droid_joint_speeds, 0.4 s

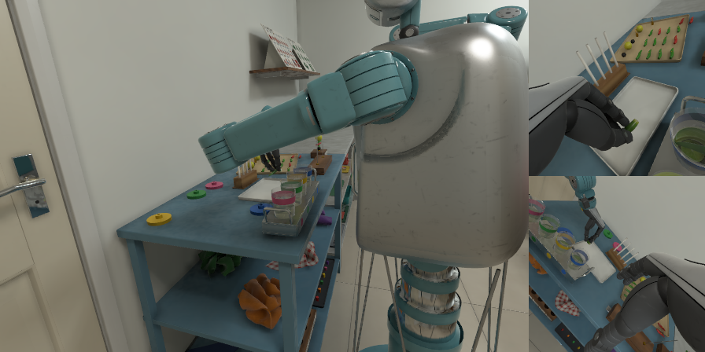R joints 59 132 -29 137 136 -53 -15, 301 -342 331, 0 0 -100, 87 50 0, 96, tips 15 -12 123, 21 106 124, 4 106 125. L joints 78 17 -78 99 44 -68 77, 517 -64 120, -10 -34 -94, -98 21 2, 5, tips 15 -33 125, 22 -54 127, 4 -53 126. Torso joints 273. Base. Camera -103 705 378, 63 -72 -28, -76 -64 -7

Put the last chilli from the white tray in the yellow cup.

[0.00, 0.00, 0.00, 0.00, 0.00, 0.00, 0.00, 0.00, 0.000, 0.000, 0.000, 0.000, 0.000, 0.000, 0.000, 0.000, 0.000, -0.26, 0.43, 0.24, 0.71, 0.17, 0.31, 0.08, 1.00, 0.000, 0.000, 0.000, 0.000, 0.000, 0.000, 0.000, 0.000, 0.000, 0.000, 0.000, 0.000, 0.000]
